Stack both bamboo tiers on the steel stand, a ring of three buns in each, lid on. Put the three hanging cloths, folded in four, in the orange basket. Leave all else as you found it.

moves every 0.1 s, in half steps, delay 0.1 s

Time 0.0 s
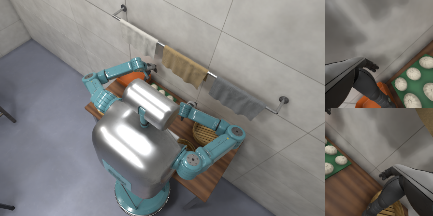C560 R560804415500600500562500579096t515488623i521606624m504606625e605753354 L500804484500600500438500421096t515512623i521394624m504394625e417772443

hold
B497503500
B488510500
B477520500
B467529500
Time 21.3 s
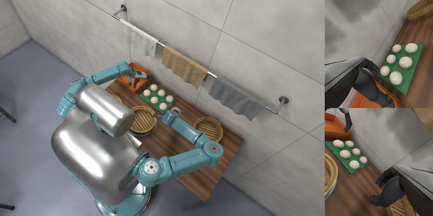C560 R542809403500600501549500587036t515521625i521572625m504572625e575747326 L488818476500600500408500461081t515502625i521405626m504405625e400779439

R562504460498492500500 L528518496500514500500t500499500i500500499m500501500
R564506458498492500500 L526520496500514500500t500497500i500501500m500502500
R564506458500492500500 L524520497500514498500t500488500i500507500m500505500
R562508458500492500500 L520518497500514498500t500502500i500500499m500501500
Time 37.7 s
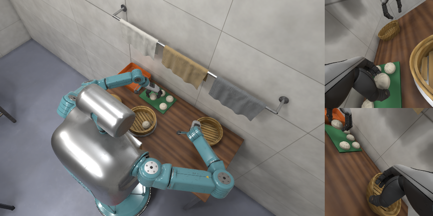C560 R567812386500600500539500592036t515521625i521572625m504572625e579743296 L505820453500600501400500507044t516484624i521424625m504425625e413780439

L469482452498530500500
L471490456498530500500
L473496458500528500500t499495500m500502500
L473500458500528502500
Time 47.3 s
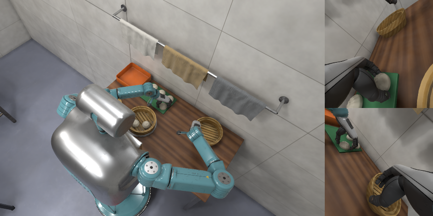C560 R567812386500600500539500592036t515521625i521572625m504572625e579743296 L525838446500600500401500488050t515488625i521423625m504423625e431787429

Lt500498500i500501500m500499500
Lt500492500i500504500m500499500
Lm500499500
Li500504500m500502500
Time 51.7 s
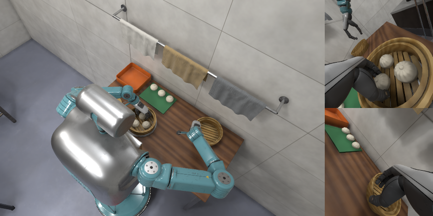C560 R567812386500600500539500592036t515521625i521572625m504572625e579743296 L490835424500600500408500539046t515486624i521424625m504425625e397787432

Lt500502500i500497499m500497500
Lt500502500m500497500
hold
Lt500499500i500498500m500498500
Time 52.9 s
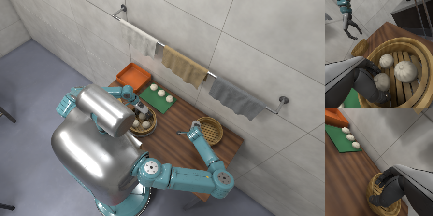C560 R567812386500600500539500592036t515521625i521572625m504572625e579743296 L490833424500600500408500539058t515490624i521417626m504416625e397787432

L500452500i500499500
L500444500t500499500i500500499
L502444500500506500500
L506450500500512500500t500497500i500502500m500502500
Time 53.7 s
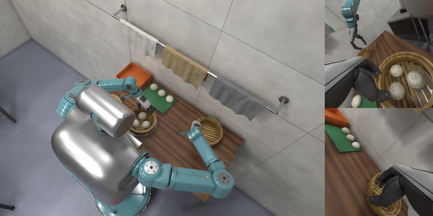C560 R567812386500600500539500592036t515521625i521572625m504572625e579743296 L495815424500600501416500554053t515487624i521420625m504418625e407781439

L536482498498518500500t500499500i500501500m500501500
L528490498500512500500t500496500i500504500m500502500
L514496499t500502500i500500501
L504498500500502500500i500499500
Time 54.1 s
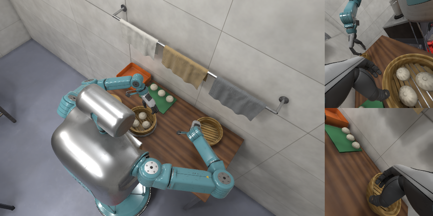C560 R567812386500600500539500592036t515521625i521572625m504572625e579743296 L501812423500600500421500561047t515484624i521423625m504420625e415779440

L500500500t500502500i500498500
hold
hold
hold
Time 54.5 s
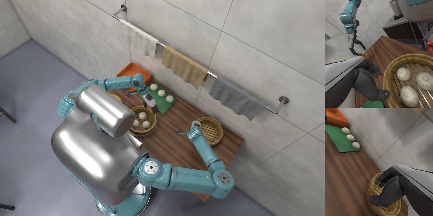C560 R567812386500600500539500592036t515521625i521572625m504572625e579743296 L501812423500600500421500562050t515486624i521421625m504420625e415779440

R496500498500502504500
R490502499501504510500
R484502497501508516500
R478502495501512522500
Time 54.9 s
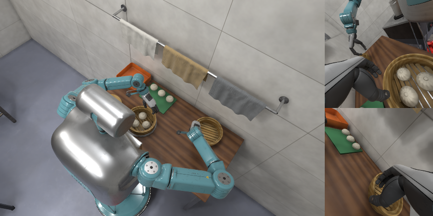C560 R564812386491600501543503590036t515521625i521572625m504572625e578743296 L501812423500600500421500562050t515486624i521421625m504420625e415779440

R472502494502514530500
R464500494502518538500
R460496496503522544500
R454492497503526550500
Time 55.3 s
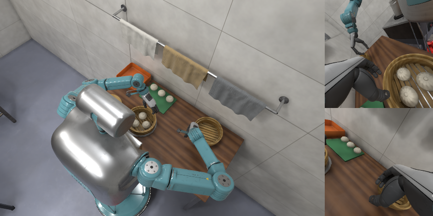C560 R557812385468595505551513585036t515521625i521572625m504572625e578744294 L501812423500600500421500562050t515486624i521421625m504420625e415779440

R452486499501530554500
R452478501502534560500
R454468503502538566500
R458460507500542572500
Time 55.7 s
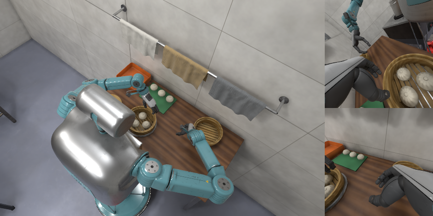C560 R545807386433572518560537571036t515521625i521572625m504572625e577745290 L501812424500600500421500562050t515486624i521421625m504420625e415779440

R467452510499546576500
R475446516497550578500
R487440517495554582500
R501434518495556586500
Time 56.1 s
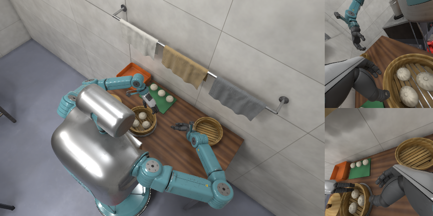C560 R539791390416521551547576546036t515521625i521572625m504572625e576745285 L501812424500600500421500562050t515486624i521421625m504420625e415779440

R517434519494558591500
R533436520492560593500
R549442517490562595500
R561450510490564595500
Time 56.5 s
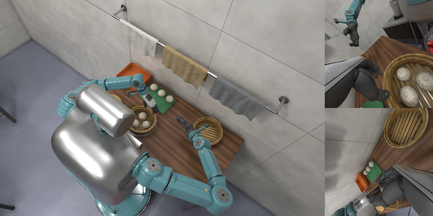C560 R546778395442481579509595529036t515521625i521572625m504572625e574745279 L501812424500600500421500562050t515486624i521421625m504420625e415779440

R572460504490564597500
R582470497488564599500
R588484491488564599500
R587498483488564597500
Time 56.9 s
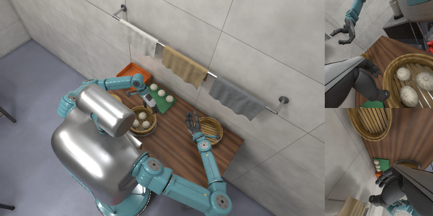C560 R566771395506469595455584530036t515521625i521572625m504572625e572743273 L501812423500600500421500562050t515486624i521421625m504420625e415779440

R584512473488564597500
R578522463488562597500
R569532456488560593500
R557538452488560591500
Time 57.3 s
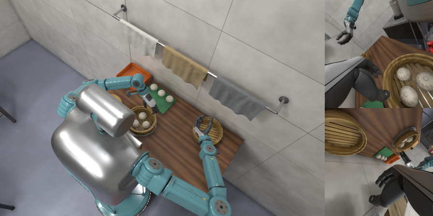C560 R587778386563508577427539556036t515521625i521572625m504572625e570741269 L501812423500600500421500562050t515486624i521421625m504420625e415779440

R545544449487560589500
R531548444487558585500
R517546443489554581500
R507542443489552575500
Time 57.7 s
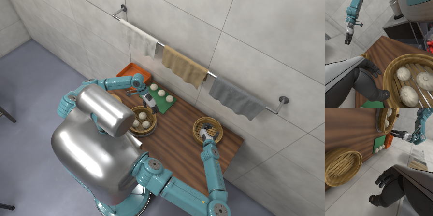C560 R593790373569557546443503582036t515521625i521572625m504572625e568737265 L501812423500600500421500562050t515486624i521421625m504420625e415779440

R497540448488550571500
R487536451488546567500
R481530455488544563500
R477524459489540557500
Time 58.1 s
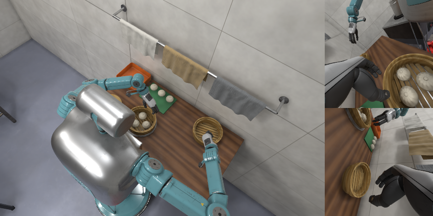C560 R590797363548585522472491596036t515521625i521572625m504572625e566735262 L501812424500600500421500562050t515486624i521421625m504420625e415779440

R474520464489536551500e496482494 Le500500500
R472516468489532547500
R470514470491530545500
R475506478492526537500
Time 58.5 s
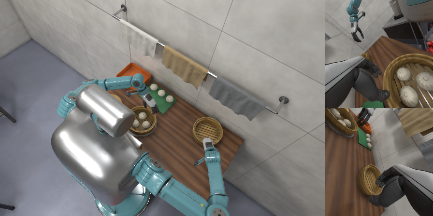C560 R583801355519598507499493600036t515521625i521572625m504572625e565732261 L501812424500600500421500562050t515486624i521421625m504420625e415779440

R479504481492520529500
R483502485493516522500
R487502491495512516500
R492500494497508510500
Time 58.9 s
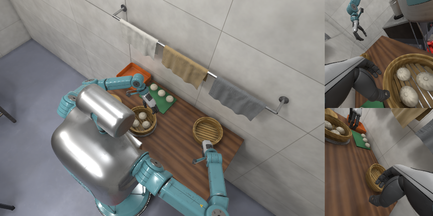C560 R578802351502600500513499599036t515521625i521572625m504572625e565730260 L501812423500600500421500562050t515486624i521421625m504420625e415779440

R496500496
hold
hold
hold
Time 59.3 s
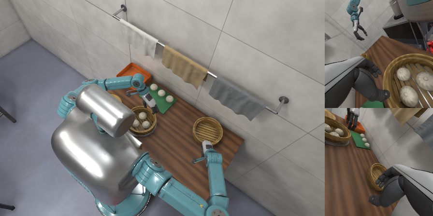C560 R578802351500600500514500599036t515521625i521572625m504572625e565730260 L501812423500600500421500562050t515486624i521421625m504420625e415779440

B503498500
B511490500
R502502502500500502500 B522479500
B532471500
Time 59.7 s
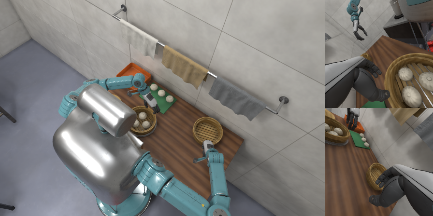C560 R586802352500600500514500599036t515521625i521572625m504572625e571730261 L509812425500600500421500562050t515486624i521421625m504420625e421779441

B536468500
B534470500
B526476500
B514487500
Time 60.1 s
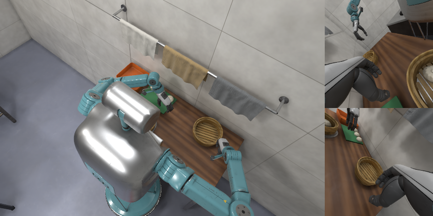C560 R604803356499600500514500599036t515521625i521572625m504572625e590730265 L527812428500600500421500562050t515486624i521421625m504420625e441779444

hold
hold
hold
hold
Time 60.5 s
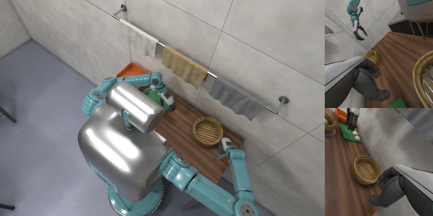C560 R604802356500600500514500599036t515521625i521572625m504572625e591730265 L528812428500600500421500562050t515486624i521421625m504420625e442779444

hold
hold
hold
R504500506500494500500 L512500495
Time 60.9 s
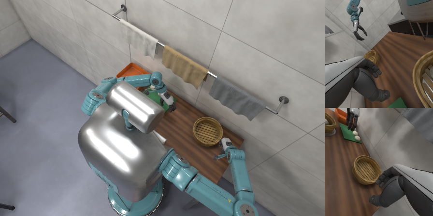C560 R604802356500600500514500599036t515521625i521572625m504572625e591730265 L528812428500600500421500562050t515486624i521421625m504420625e442779444

R509502511500486500500 L523500489t500499500
R513504519500478500500 L535500484500498500500i500501500m500501500
R515504523500474500500 L543500479i499500500m500501500
R514506527500472500500 L547500479500498500500t500496500i500503500m500502500
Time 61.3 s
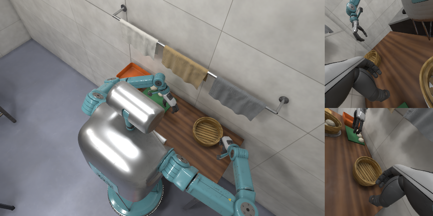C560 R607803360500600500497500600036t515521625i521572625m504572625e594735268 L536812424500600500421500561049t515485624i521421625m504421625e448780443

R514510527500470500500 L549502479500498500500t500499500i500502500
R514512525500470500500 L549502479500496500500t500497500i500502500
R512512525500472500500 L547500481t500499500m500501500
R512514527500472498500 L547500481t500499500m500501500
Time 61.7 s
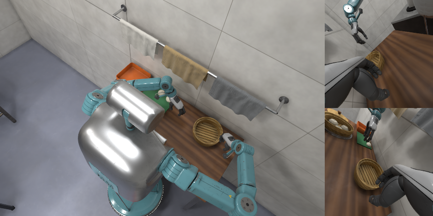C560 R609805365499600500478500598036t515521625i521572625m504572625e597743275 L545812421499600500420500560044t515482624i521423625m504422625e458779440

R512516527500472498500 L547502481500498498500
R512516527500470500500 L547504481i500501500m500501500
R510516527500470500500 L547504483502496500500i500502500m500502500
R510518527500472500500 L547502485t500496500i500502500m500501500
